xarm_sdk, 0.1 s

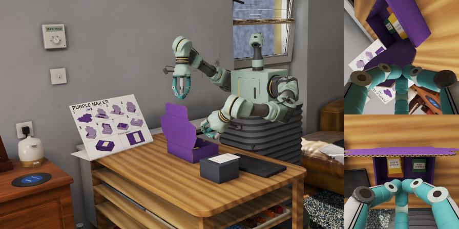R 572 13 1045, 13 6 -99, -57 -81 -13, 0, tips 0 -7 147, 6 4 147, -7 4 147. L 601 228 911, -8 -81 -58, 9 57 -82, 2, tips 0 10 146, 8 -4 145, -8 -4 145. Base. Camera 1606 1417 1312, -56 -81 -20, -81 58 -6
right.set_servo_cartesian([572.4, 12.8, 1045.1, -172.6, -4.3, -35.7])
right.set_gripper_position(0)
right.move_thumb(0.0, -6.8, 147.1)
right.move_index(6.5, 4.0, 147.4)
right.move_middle(-6.7, 4.0, 147.2)
left.set_servo_cartesian([601.3, 228.2, 911.3, -125.3, 1.3, 173.3])
left.set_gripper_position(14)
left.move_thumb(0.0, 9.9, 145.6)
left.move_index(7.9, -4.4, 145.0)
left.move_middle(-7.5, -4.1, 145.1)
base.move(0.0, 0.0, 0.0)

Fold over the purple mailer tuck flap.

right.set_servo_cartesian([610.9, 24.2, 1040.1, -174.8, -8.1, -33.9])
right.move_thumb(0.0, -2.2, 144.6)
right.move_index(1.1, 0.4, 144.3)
right.move_middle(-1.3, 0.5, 144.4)
left.set_servo_cartesian([622.8, 234.8, 916.2, -120.1, 0.3, 175.8])
left.set_gripper_position(35)
left.move_thumb(0.0, 11.2, 146.8)
left.move_index(9.3, -5.8, 146.4)
left.move_middle(-9.8, -5.7, 146.5)
base.move(-0.2, 0.0, 0.0)
